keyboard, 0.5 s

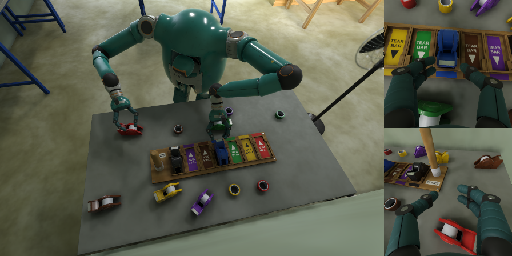R -284 738 432, 38 50 -78, -90 1 -43, 37, tips 0 -27 145, 12 26 147, -12 26 146. L 159 801 414, 11 75 -66, -98 -2 -19, 47, tips 0 32 146, 12 -31 146, -12 -32 147. Base. Camera 879, 2 87 50, 100 -3 0

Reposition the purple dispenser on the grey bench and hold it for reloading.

R> x1 L> a9 r22 s66 i19 q18 j8 z15 thumb 0 9 0 index 0 -8 0 middle 0 -7 0
